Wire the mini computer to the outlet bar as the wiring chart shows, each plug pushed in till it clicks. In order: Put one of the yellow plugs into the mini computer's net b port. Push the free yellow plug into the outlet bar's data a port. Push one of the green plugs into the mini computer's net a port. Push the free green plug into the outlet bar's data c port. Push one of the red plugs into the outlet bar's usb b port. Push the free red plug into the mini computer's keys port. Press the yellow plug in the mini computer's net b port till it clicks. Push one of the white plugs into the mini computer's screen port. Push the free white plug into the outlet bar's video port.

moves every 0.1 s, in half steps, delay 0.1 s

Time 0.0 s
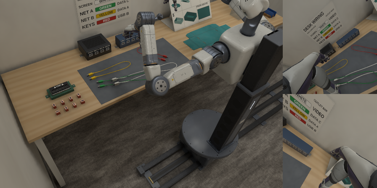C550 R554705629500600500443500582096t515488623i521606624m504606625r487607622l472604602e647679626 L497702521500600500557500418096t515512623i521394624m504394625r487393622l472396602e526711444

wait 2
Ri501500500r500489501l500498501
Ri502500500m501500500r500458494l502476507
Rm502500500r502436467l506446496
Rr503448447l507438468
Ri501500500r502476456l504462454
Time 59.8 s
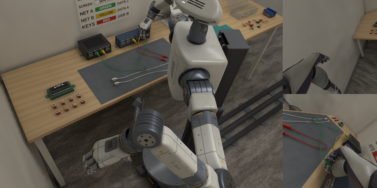C550 R513764619496600495433494426007t520540623i526563627m508560626r489543556l478542551e563665592 L483669325500600500600500507096t515512623i521394624m504394625r487393622l472396602e563678311

hold
hold
R502502502
R510502492502500500500
R518502478500494500500e528492495
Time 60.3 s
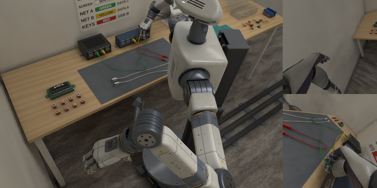C550 R514764619496600496433494426006t519539624i526562626m506559626r489543556l478542551e565665592 L483669326500600500600500507096t515512623i521394624m504394625r487393622l472396602e563678311

R525502466500486500500t500521491i496484494m499488494
R523500468504482498500t499517493i496487495m500490495
R516500476506480496500i496487496
R512502480506480496500m500490496
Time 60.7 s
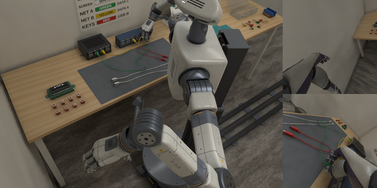C550 R519764613498600498442497418007t517538624i525561626m507559625r489543556l478542551e569662591 L483669326500600500600500507096t515512623i521394624m504394625r487393622l472396602e563678311

R514504482504480496500
R518504482502474498500
R520506480500466500500
R518506484500462500500
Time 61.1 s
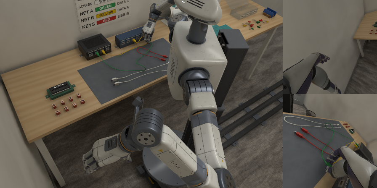C550 R522765609500600500456500410007t517537624i524561626m506559625r489543556l478542551e569661591 L483669326500600500600500507096t515512623i521394624m504394625r487393622l472396602e563678311

R516508490500462500500
R512508496500462500500
R512508500500462498500
R510506502500462498500
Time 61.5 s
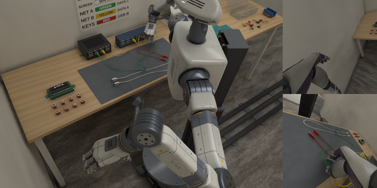C550 R525767607499600500483500402007t517537624i524561626m506559625r489543556l478542551e565662592 L483669326500600500600500507096t515512623i521394624m504394625r487393622l472396602e563678311

R508506500500462500500
R504506502500462500500e488512502
R504506504500464500500
R502506502500468500500
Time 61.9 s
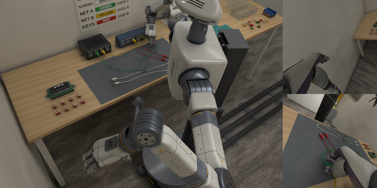C550 R526768608499600500511500401007t517537624i524561626m506558625r489543556l478542551e561664593 L483669326500600500600500507096t515512623i521394624m504394625r487393622l472396602e563678311

R504504500500472498500
R500504500500478498500
R500502500500484500500
R500502500500490500500
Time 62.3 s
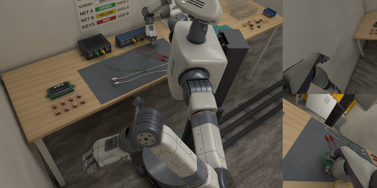C550 R527769608500600500530500405007t517537624i524561626m506558625r489543556l478542551e559665593 L483669326500600500600500507096t515512623i521394624m504394625r487393622l472396602e563678311

hold
hold
hold
R500508500
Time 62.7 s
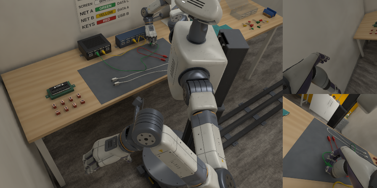C550 R527769608500600500532500405007t517537624i524561626m506558625r489543556l478542551e558665593 L483669326500600500600500507096t515512623i521394624m504394625r487393622l472396602e563678311

R500516500
R500516500
R500512500t500514495i498490497m499493497
R500506500t500505499i499497499m500498499
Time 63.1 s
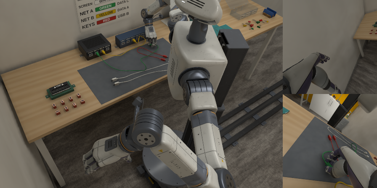C550 R527772608500600500532500405007t517537624i524561626m506559625r489543556l478542551e556666593 L483669326500600500600500507096t515512623i521394624m504394625r487393622l472396602e563678311

Rt500499500i500501500m500501500
Rt500497500i500503500m501503500
Rt500496500i500505500m500505500
Rt499492499i499507499m500508499r500498503l501498502
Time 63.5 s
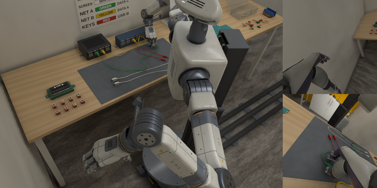C550 R527772608500600500532500405014t517534624i524563626m506561625r489543556l478542551e556666593 L483669326500600500600500507096t515512623i521394624m504394625r487393622l472396602e563678311

Rt498494500m500505500r500499503l501497503
Ri500502499m500502500r500498507l500499504
R500498500i500498500r500500504l500499503
R500488500r500500504
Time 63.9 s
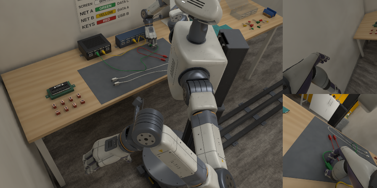C550 R527772608500600500532500405024t515528624i524568625m506566625r490541562l478540555e556666593 L483669326500600500600500507096t515512623i521394624m504394625r487393622l472396602e563678311

R500474500r500500502l501500502
R502462496r500500502l501500502
R504458490r500500502
R504472492l500500502
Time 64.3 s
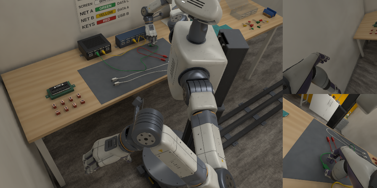C550 R527765607500600500532500405023t515528624i524566625m506566625r490541564l479539557e562663593 L483669326500600500600500507096t515512623i521394624m504394625r487393622l472396602e563678311

Rr500499501
R500500500500500500500l500500502
Rr500499501
R498498498t500501500
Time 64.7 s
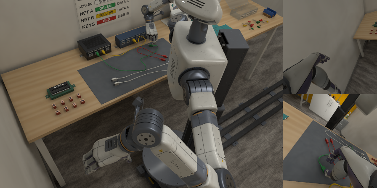C550 R527764607500600500532500405023t515528624i524566625m506566625r490540566l478539559e563662592 L483669326500600500600500507096t515512623i521394624m504394625r487393622l472396602e563678311

R490482488500496500500t500506499i500497499m500498499r501500500l501500500
R480468476500492500500t500503500i500497500m500497500
R463462459500488500500t500506498i500497499m500497499r500500499
R445464447500484500500t500499500i500501500m500501500r499500500
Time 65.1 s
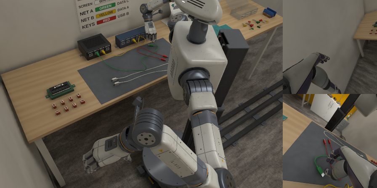C550 R523758602500600500537500407016t516532624i524563625m506563625r491540566l479539559e565661592 L483669326500600500600500507096t515512623i521394624m504394625r487393622l472396602e563678311

R427474441500480500500i500500501m500500501
R417486443500480500500i500500501m500500501
R407502450498482500500
R403516460498482500500
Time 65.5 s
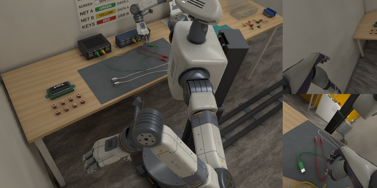C550 R506755590500600500550500413018t515531624i524563626m506564626r490540566l479539559e556664593 L483669326500600500600500507096t515512623i521394624m504394625r487393622l472396602e563678311

R400530474500482500500
R406538486500486500500
R420544495500488500500
R442544499500490500500
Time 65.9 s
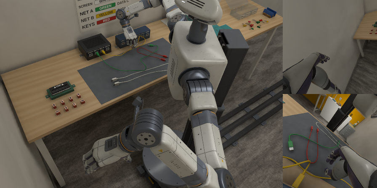C550 R487762587500600499559499419018t515531624i524563626m506563626r490540566l479539559e536674592 L483669326500600500600500507096t515512623i521394624m504394625r487393622l472396602e563678311

R462544501502492502500
R478540504502494502500
R490532504
R494522502t500503501i500497500m500497500
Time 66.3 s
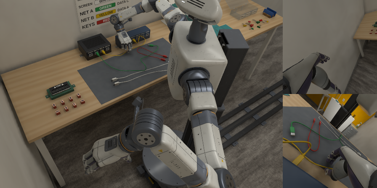C550 R481771587500600500562500422018t515531624i524563626m506563626r490540566l479539559e528679589 L483669326500600500600500507096t515512623i521394624m504394625r487393622l472396602e563678311

R498512500t500504499i500496499m500497499
R500506500t500504500i500495500m500495500
R502502496t500504499i500497499m500498499
R504502492t501512497i499494498m500495498r500500498l500500498
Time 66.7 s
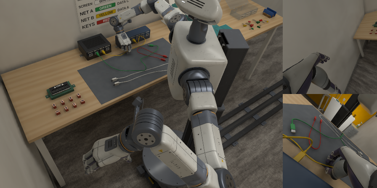C550 R481772587500600500562500422009t516535624i524559625m506559625r490540566l479539559e527680589 L483669326500600500600500507096t515512623i521394624m504394625r487393622l472396602e563678311

R506502482t502521492i498490496m499490495r500500497
R509500470t502520492i498491497l501500497
R511498458t501512495i499494498m500494498r500500497
R513500450t501511496r500500497l501501497
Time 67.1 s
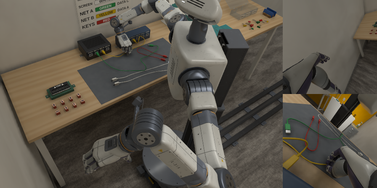C550 R483772581500600500562500422000t516542622i522555624m506555623r490540563l479539557e529679589 L483669326500600500600500507096t515512623i521394624m504394625r487393622l472396602e563678311

R513500444t501509497m500497499
R515500442t500508497i500495499r500500497l500500498
R515500442t500506498i500496499m499498499r500501497l500500498
R515500444t500504499i500497500m500499500
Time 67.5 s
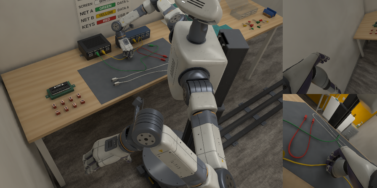C550 R486773569500600501562501422000t517541623i523554624m506555623r490540559l479540554e532677590 L483669326500600500600500507096t515512623i521394624m504394625r487393622l472396602e563678311

R515500446t499503499i500498500r500501498l500501498
R515500452t499501500i500499500m500500501r500501499
R513500462t499501500r500502499
R509500472t499500500r500501501l500500501
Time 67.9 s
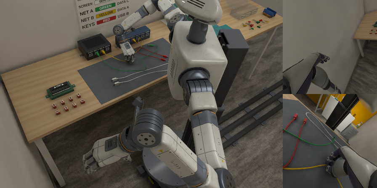C550 R488772559500600501562501422000t516540623i524554625m506555624r490542557l478541552e533677591 L483669326500600500600500507096t515512623i521394624m504394625r487393622l472396602e563678311

R504500486t499500500i500501500m500501500r500500503l501500502
Rt500499500r500499504l501499503
Rl501499503
Rt500497501i500503501m500502501r500499505l500499505
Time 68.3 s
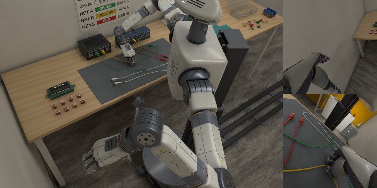C550 R489772557500600500562500422002t515538624i524555625m506555624r490541561l479540555e533677591 L483669326500600500600500507096t515512623i521394624m504394625r487393622l472396602e563678311

Rt500497501r500499505
Rt500497501r500499503l500500503
Rr500500502
R500502500t500492501i500507500m500505500
Rt500491501i500508500
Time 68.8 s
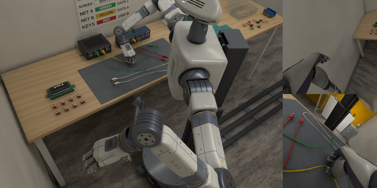C550 R489772557500600500562500422005t515537624i523557625m506557625r490540566l479539559e533677591 L483669326500600500600500507096t515512623i521394624m504394625r487393622l472396602e563678311

Rt500491501
Rt500492500i500501500
R498498502
R498480502
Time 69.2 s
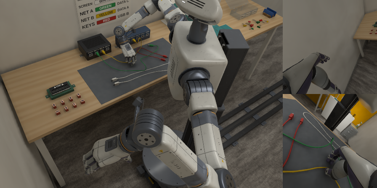C550 R489772557500600500562500422018t515529624i523564625m506562625r490540566l479539559e533677591 L483669326500600500600500507096t515512623i521394624m504394625r487393622l472396602e563678311

R500464500t500501500
R502458500500502500500t500504500
R508460506500506500500t500506500i500497500m500498500
R522456522498514500500t500504500i500499500m501500500
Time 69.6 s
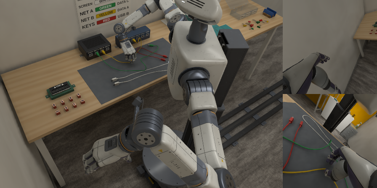C550 R489765557499600500562501421018t515529624i523563625m506562625r490540566l479539559e537674592 L483669326500600500600500507096t515512623i521394624m504394625r487393622l472396602e563678311

R537456541498524500500t501507498i500497499m500496499r500500499
R553466559500532500500t500501500i501500500m500499500r499500500e584464508 Le502500500
R565478569500536500500t501506498i500497499m500497499r500500499e588470504
R569488573500536500500t501511497i499494499m500495498r500500497l500500497e582470497
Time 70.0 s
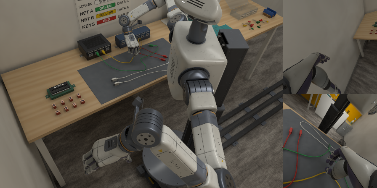C550 R498757567499600500546501411011t515534624i524560625m506559625r490540566l479539559e554666593 L483669326500600500600500507096t515512623i521394624m504394625r487393622l472396602e563678311

R569494573500536498500t501514496i499493498m500494497l501500497
R567500573500536498500t499498501i500501501m500501501r500500501l500500501
R567502573500534500500t499491503i501505501m500505502r500500502l500500502
R569506575500534500500
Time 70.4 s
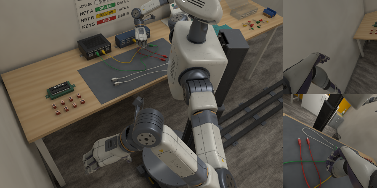C550 R513756582500600500520500402000t516541622i523557624m506556624r490540564l479539558e568660591 L483669326500600500600500507096t515512623i521394624m504394625r487393622l472396602e563678311

R567510573500534500500r500500501l500500501
R559520565500532500500
R547528551500528500500e518510496
R527532530502516500500
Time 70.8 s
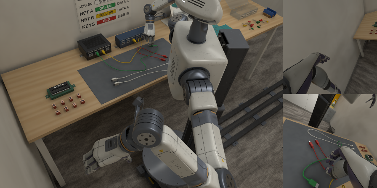C550 R527760598500600499494499400011t515534624i524560625m506560625r490540566l478539559e574659590 L483669326500600500600500507096t515512623i521394624m504394625r487393622l472396602e563678311

R512528514502506500500
R502516504500502500500
hold
hold
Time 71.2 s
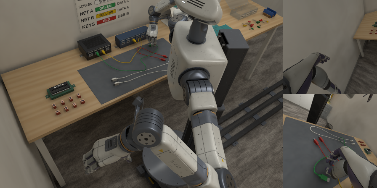C550 R529764600500600500491500400011t515534624i524560625m506560625r490540566l478539559e573660590 L483669326500600500600500507096t515512623i521394624m504394625r487393622l472396602e563678311

R498500502t500498500i500501500m500502500
R492508518502494500500t500494500i500506500m500506500
R487518534502490498500t500494500
R489522536500492498500
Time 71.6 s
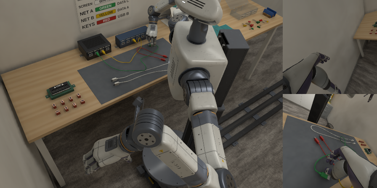C550 R527766603500600500494500400020t515530624i524565625m506565625r490540566l478539559e569662591 L483669326500600500600500507096t515512623i521394624m504394625r487393622l472396602e563678311

R495522528
R500522516
R502520508
R502516502
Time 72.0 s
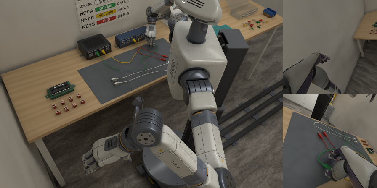C550 R527770607500600500496500400023t515528624i524566625m506566625r490540566l478539559e563665592 L483669326500600500600500507096t515512623i521394624m504394625r487393622l472396602e563678311

R500514500
hold
hold
hold
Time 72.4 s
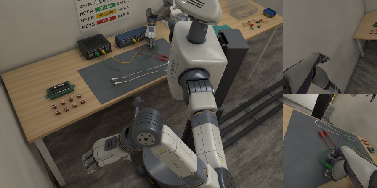C550 R527772608500600500496500400023t515528624i524566625m506566625r490540566l478539559e562666593 L483669326500600500600500507096t515512623i521394624m504394625r487393622l472396602e563678311

R502502500t500502500m500499500
Rt501509498i499497500m500496499r500500499l501500499
Rt500503499i499500500m500499499r499500500l501500500
Rt501509497i499496499m500496498r500500498l500500499
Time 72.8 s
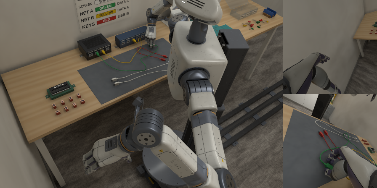C550 R527772608500600500496500400015t516534623i523565625m506563624r490540566l479539559e562666593 L483669326500600500600500507096t515512623i521394624m504394625r487393622l472396602e563678311

Rt500499500i501500500m500500501r500500501l500500501
R500500500t500506499i500497500m500497500r500500498l500500499
Rt501511497i499494498m500494498r500500497l501500497
Ri499493498r500500497l501500497
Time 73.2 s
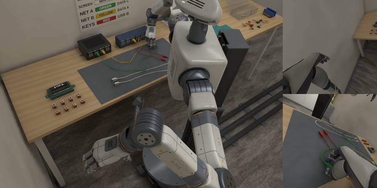C550 R527772608500600500496500400010t516537622i523563624m506561624r490540563l479539557e562666593 L483669326500600500600500507096t515512623i521394624m504394625r487393622l472396602e563678311

Rt502517493i499490497m499491496r500500497l501501497
Rt502518492i499490497r500500497l501501498
Rt502519492i499489496m499490496l500500498
Rr500500497l500500498
